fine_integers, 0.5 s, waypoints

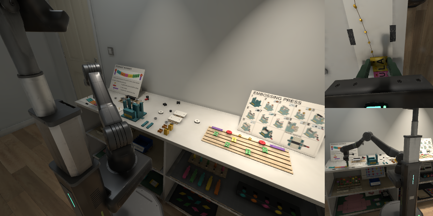R 419 602 26, 0 -1 -100, -100 -1 0, 45. Base. Camera -310 -474 654, 75 45 -49, 52 -85 1
41856,60180,2627,22283,-22088,50,4501,0,0,0

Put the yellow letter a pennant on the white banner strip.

41771,60224,1063,22299,-22106,19,3519,3,-23,0
